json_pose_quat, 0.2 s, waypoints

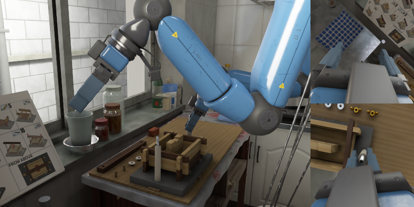R 427 -94 139, 41 12 -90, 30 -95 0, 26. L 475 465 365, 55 34 -76, 53 -85 0, 94. Base. Camera 97 915 496, 41 -88 -24, -90 -43 1
{"right": {"position": [0.427, -0.094, 0.139], "rotation": [0.031, -0.964, -0.150, -0.216], "gripper": 0.026}, "left": {"position": [0.475, 0.465, 0.365], "rotation": [0.094, -0.903, -0.256, -0.330], "gripper": 0.094}, "base": [0.000, 0.000, 0.000]}

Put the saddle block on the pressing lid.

{"right": {"position": [0.427, -0.094, 0.142], "rotation": [0.032, -0.965, -0.149, -0.215], "gripper": 0.032}}
